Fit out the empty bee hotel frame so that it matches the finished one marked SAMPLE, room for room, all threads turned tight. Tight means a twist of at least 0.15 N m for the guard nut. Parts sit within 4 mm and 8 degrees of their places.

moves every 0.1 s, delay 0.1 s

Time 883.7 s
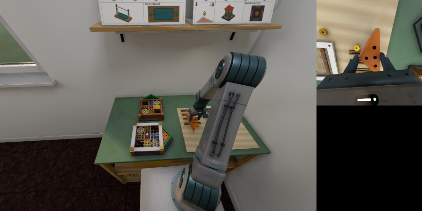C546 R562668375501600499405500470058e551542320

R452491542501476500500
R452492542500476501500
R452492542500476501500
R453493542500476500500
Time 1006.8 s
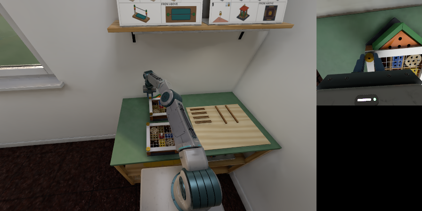C546 R481674437500600499600500508024e516604357

R500504500500522499500
R501502500500543500500
R501502500500554500500
R500502500500556500500
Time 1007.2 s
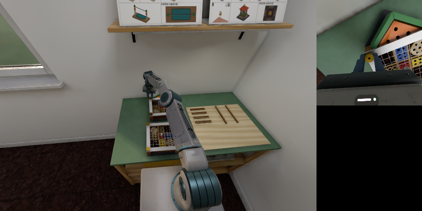C546 R481675437501600499590499457024e515604357

R500502500499556500500
R500502500499556500500e498504500
R500502500500556499500
R499501500500556499500
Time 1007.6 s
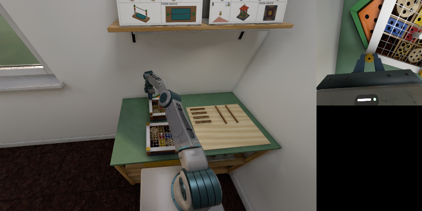C546 R481674437501600499530499405023e515603357

R499501501500556500500
R499501501500556500500
R499501501500556500500
R499501502500556500500
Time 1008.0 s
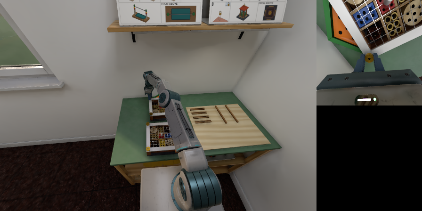C546 R481674436501600499459499409023e514603356

R499501502500555500500
R500501502500555500500
R500501502500556500500
R500501502500556499500
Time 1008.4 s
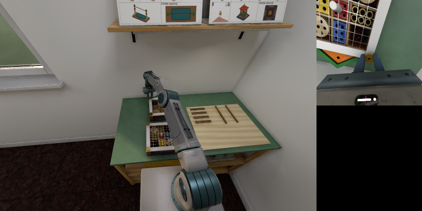C546 R481674436500600499403500477023e512602356

R500501502500556499500e500503500
R500501502501556499500
R500501502501556500500
R500501502501556500500
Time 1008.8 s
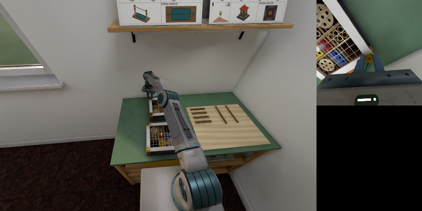C546 R481675436501600499412501547023e512602356

R501501502500556499500
R501501502500556499500
R501501502500556499500
R501501501500556499500
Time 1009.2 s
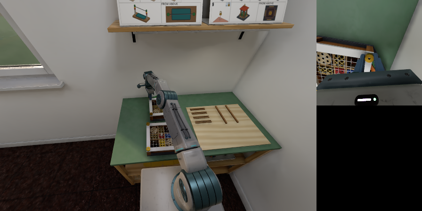C546 R481675437500600499485501599023e510602355

R501501501500556499500
R501501501500556499500
R501501501500555499500
R501501500500551499500
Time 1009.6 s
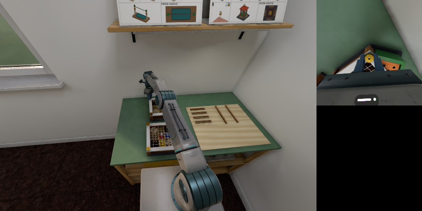C546 R481675437500600499562501578023e508601355

R501501500500533499500
hold
hold
hold
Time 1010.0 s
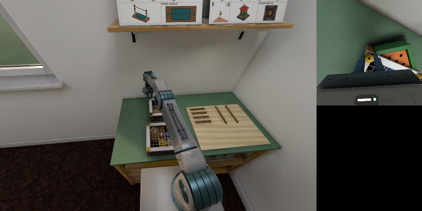C546 R481675437500600499582500557023e508601354

R501501500500500500512
hold
hold
hold
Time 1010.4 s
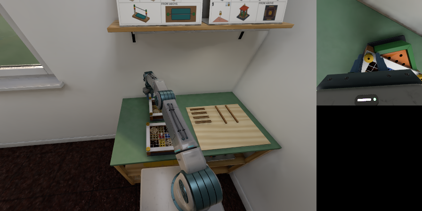C546 R481675437500600499582500557035e508601354

R500500500500488500500
R500500500500467500500
R500500500500453500500
R500500500500448500500
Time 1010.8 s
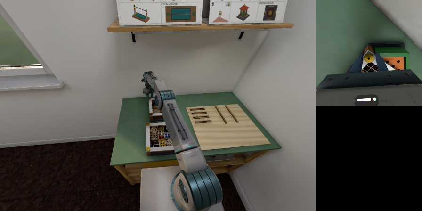C546 R481675437500600499561500580035e508601355

R500500499500447500500
R501499500500447500500
R501499500500447500500
R500500500500448500500
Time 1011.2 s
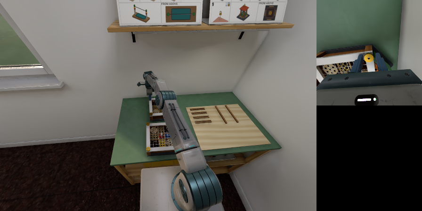C546 R481675437501600499477501597035e509602355

R500500500500448501500
R500499500500447501500
R501500500500447500500e507501501
R500500500500447500500
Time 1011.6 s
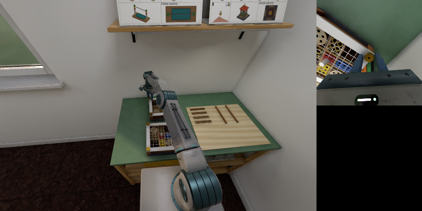C546 R481675437501600499415501553035e511602355

R500500500500447500500
R500500500500447500500
R500500499500448500500
R501500500500448500500
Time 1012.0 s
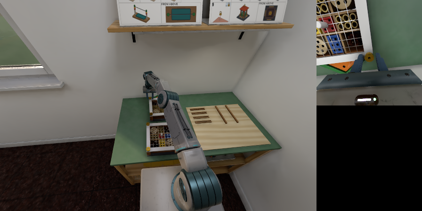C546 R481675437501600499403501477035e512603356

R500499500500447501500
R500500500500447501500
R501500500500447500500
R501500500500447500500
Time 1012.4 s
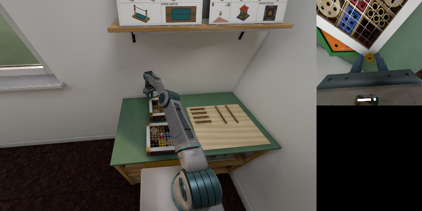C546 R482675437501600499447499415035e513603356

R500500499500448500500
R500500500501448500500
R500499500501447500500
R500500500500447500500
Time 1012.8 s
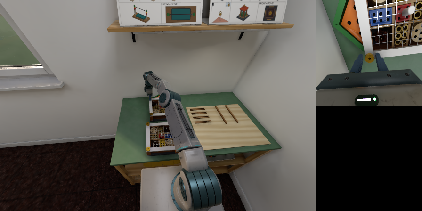C546 R481675437501600499513499401035e514603356

R500500500500459500500
R500500500500480500500
hold
hold
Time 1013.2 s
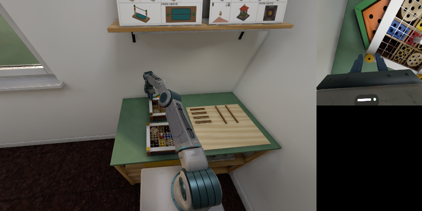C546 R481675436501600499557499418035e515604356

hold
R500500500500500500478
hold
hold
hold
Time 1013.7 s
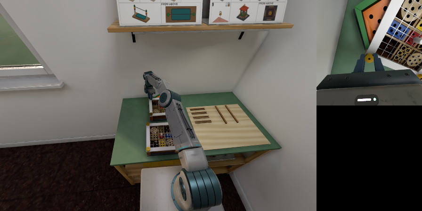C546 R481675437501600499557499418023e515604357

R500500500500512500500
R500500500500533500500e501501500
R500500500500547500500
R500500500500552500500
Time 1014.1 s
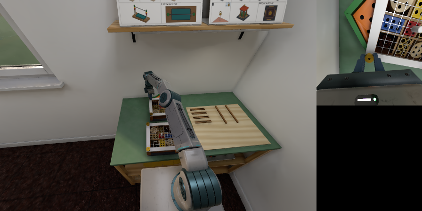C546 R481675436501600499520499402023e515603357

R500500501500553500500
R500500501500553500500
R500500501500553500500
R500500501500553500500
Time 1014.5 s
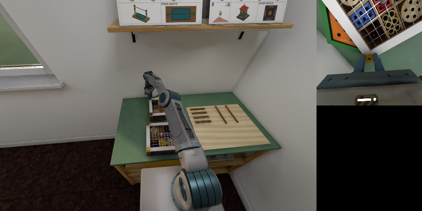C546 R482675436501600499445500417023e514602356

R500500501500553500500
R500500502500553500500
R500500502500553500500
R500500502500553500500
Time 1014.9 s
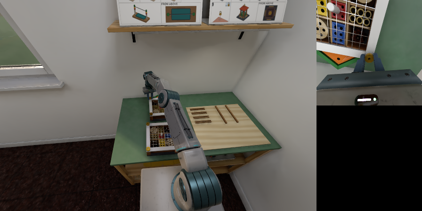C546 R481675436501600499402500480023e512602356

R500500502500553499500
R501500502500554499500e499502499
R501500502501554500500
R501500502501553500500
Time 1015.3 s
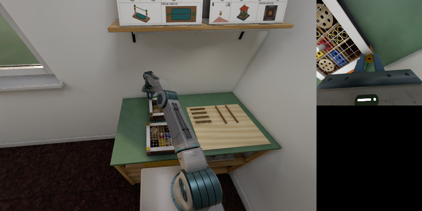C546 R481675436500600499417501556023e512601356

R501500502500553499500
R501500502500553499500
R502500501500553499500
R502500501500553499500
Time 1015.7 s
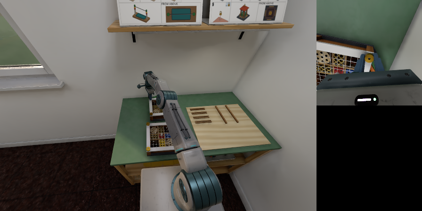C546 R481675436500600499480501598023e510601355

R502500501500553499500
R502500501500553499500
R502500500500553499500
R502500500500553499500
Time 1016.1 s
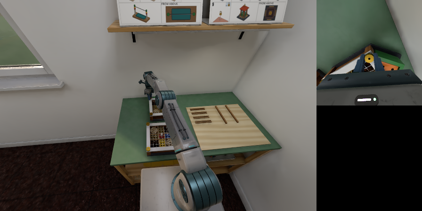C546 R481675437500600499555501583023e508601354

R502500500500542499500
R502500500500521499500
hold
hold
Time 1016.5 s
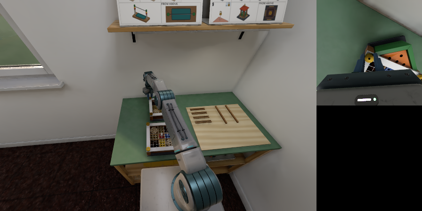C546 R481675437500600499582500557023e508601354

R502500500500500499512
hold
hold
hold
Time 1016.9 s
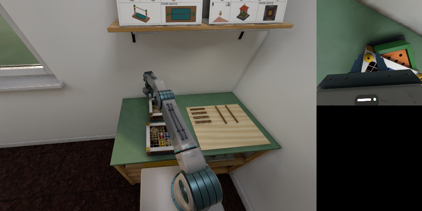C546 R482675437501600499583500556035e507601354

R499500499500496500500
R500500499500478500500
R500500500500458500500
R500500501500449500500
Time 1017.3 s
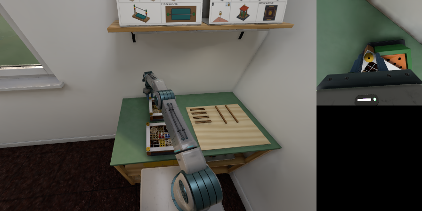C546 R481675437501600499561500580035e508600354

R500500500500448500500
R501500499500447500500e507501503
R500500500500447501500
R501500500500447501500
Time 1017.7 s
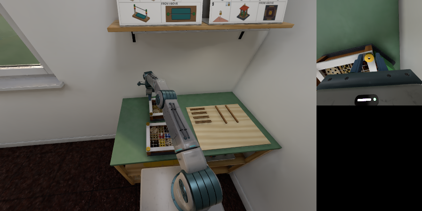C546 R481675437501600499496501600035e509600355

R500499500500447500500
R500499500500447500500
R500500500500448500500
R501500500500448500500
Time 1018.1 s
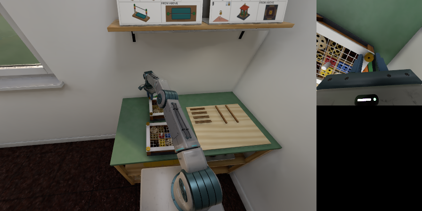C546 R481675437500600499421501561035e511601355

R500500500500447500500
R500500500500447500500
R500500500500447500500
R500499499500447500500
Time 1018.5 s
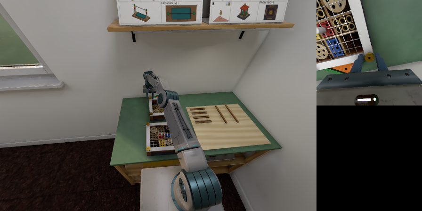C546 R482674437501600499401501487035e512602356

R500500499500448500500
R500500500500448500500
R500500500500447500500
R501500500500447500500
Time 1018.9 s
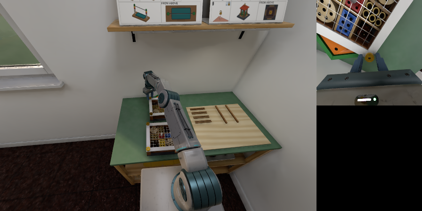C546 R481674437501600499432500427035e513602356

R501500500500447500500
R500500500500447500500
R499500500500447501500
R500500500500448501500
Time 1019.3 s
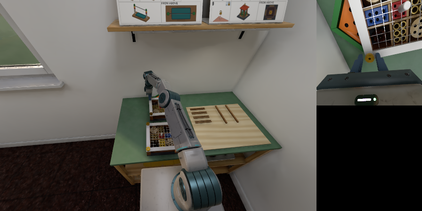C546 R481674436501600499513499401035e514603356

R501500500501451500500e506500503
R500500500500469500500
R500500500500489500500
hold
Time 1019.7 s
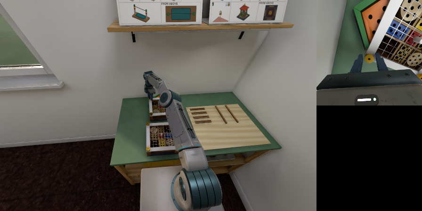C546 R481675436501600499557499418035e515604357

R500499500
hold
hold
R500500500500500500478
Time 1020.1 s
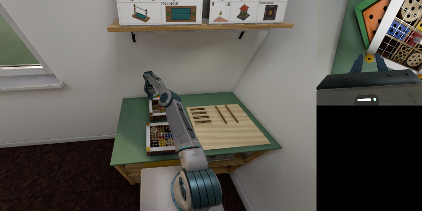C546 R481675437501600499557499418035e515604357

hold
hold
R500500500
R500500500500504500500
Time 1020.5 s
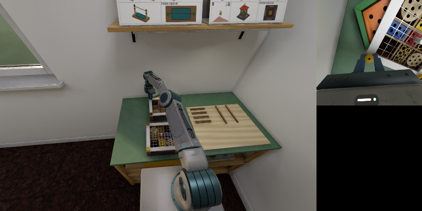C546 R481675437501600499557499418023e515604357

R500500500500522500500
R500500500500541500500
R500500500500550500500
R500500500500552500500
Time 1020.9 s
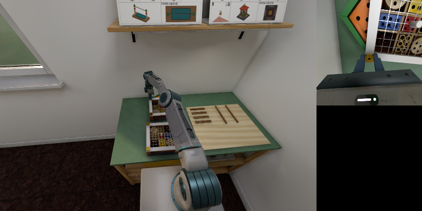C546 R482675436501600499510499400023e515603357

R500500501500553500500
R500500501500553500500
R500500501500553500500
R500500501500553499500
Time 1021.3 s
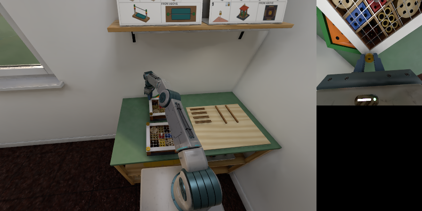C546 R482675436500600499445500417023e514602356

R500500502500553499500
R500500502500553500500
R500500502500553500500
R500500502500553500500e500501500
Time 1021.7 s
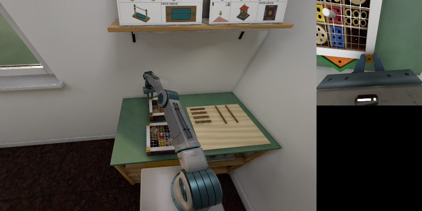C546 R481675436501600499402500481023e512602356

R500500502501553500500
R501500502501553499500
R501500502500553499500
R501500502500553499500
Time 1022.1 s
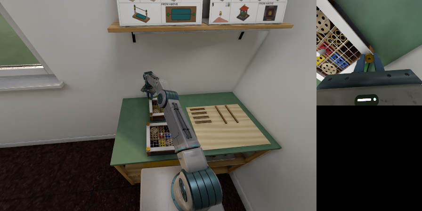C546 R481675436500600499423501564023e511602356

R501500502500553499500
R502500502500553499500
R502500501500553499500
R502500501500553499500
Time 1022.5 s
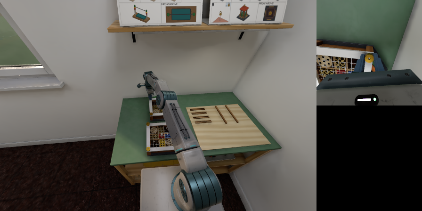C546 R481675436500600499481501598023e510602355

R502500501500553499500
R502500500500552499500
R502500500500552499500
R502500500500549499500
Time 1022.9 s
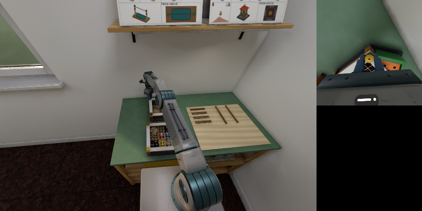C546 R481675437500600499563500577023e508601354

R502500500499532499500
hold
hold
hold
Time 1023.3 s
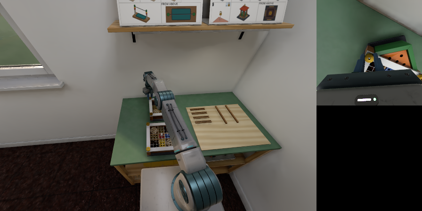C546 R481675437500600499582500557023e507602354

R502500499500500500512
hold
hold
hold
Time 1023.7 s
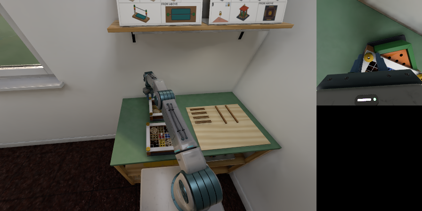C546 R482675436500600499583500556035e507601354

R499500500500488500500
R500500500500467500500
R500500500500452500500
R501500500500448500500e506502501
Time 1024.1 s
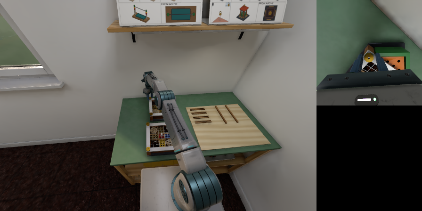C546 R482675437501600499553501585035e508601354

R500500500500447500500
R500500500500447500500
R500500500500447500500
R500500500500448501500
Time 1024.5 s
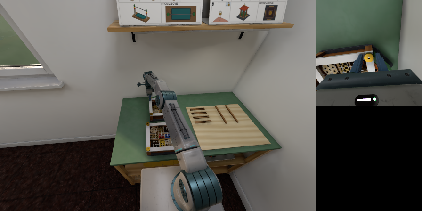C546 R481675437501600499487501599035e509602355

R501500500500448501500
R500499500500447500500
R500499500500447500500
R500500500500447500500
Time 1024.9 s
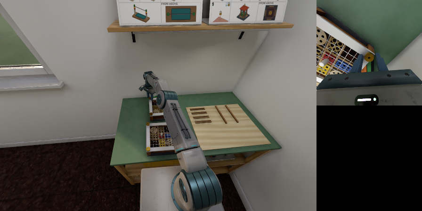C546 R481675437501600499421501561035e511602355

R500500500500447501500
R500500500500447501500
R500500500500448500500
R500500500501448500500e507500502
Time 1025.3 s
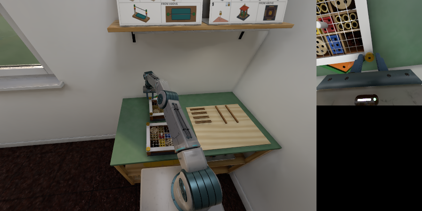C546 R481675437501600499403500477035e512603356

R500500499501447500500
R501499500500447500500
R500499500500447500500
R499501500500447500500
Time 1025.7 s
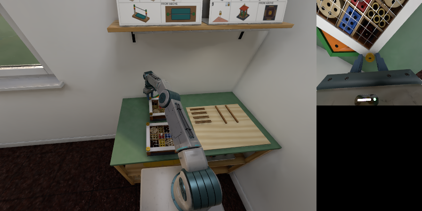C546 R482675437501600499447500415035e514603356

R501500500500447500500
R501500500500448500500
R500500500500448500500
R500500500500447500500
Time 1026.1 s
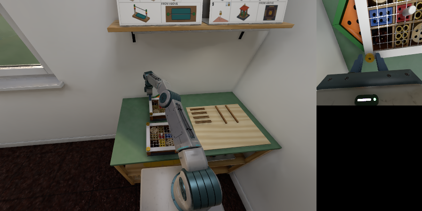C546 R482675437501600499513499401035e514604356

R500499500500459500500
R500500500500480500500
R500500500
hold
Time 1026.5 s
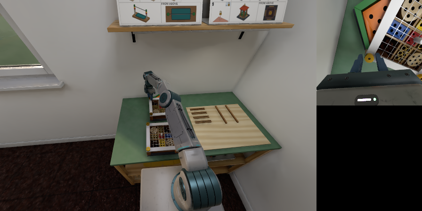C546 R481675437501600499557499418035e514604357

hold
R500499500500500500478
hold
hold
R500500500
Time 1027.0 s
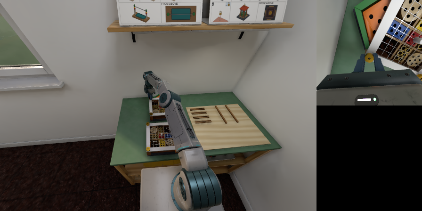C546 R481675437501600499557498418023e514605357

R500500500500512501500
R500500500500532500500
R500500500500546500500
R500500500500551500500
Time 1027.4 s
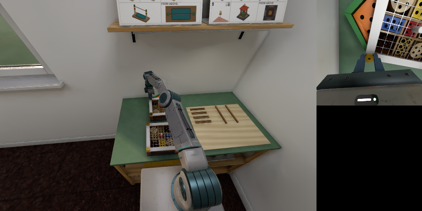C546 R481675437501600499530499404023e514604357

R500500500500552500500
R500500501500552500500
R500500501500552499500
R500500501500552499500e498502500
